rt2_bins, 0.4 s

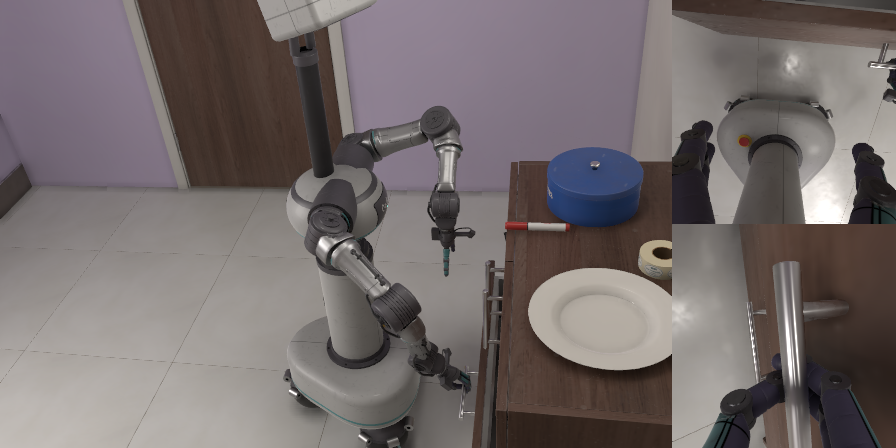R 333 -222 55, 57 18 -80, 82 0 58, 0, tips 0 9 88, 8 -2 94, -8 -3 93. L 276 -7 290, 0 0 -100, 0 -100 0, 83, tips 0 50 96, 8 -49 97, -8 -49 97. Camera 468 -1485 1485, -25 78 -57, 97 22 -13

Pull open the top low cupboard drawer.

0 66 128 128 128 128 128 255 128 129 130 128 128 130 128 128 130 128 128 128 128 128 128 0 128 128 128 128 128 128 128 128 128
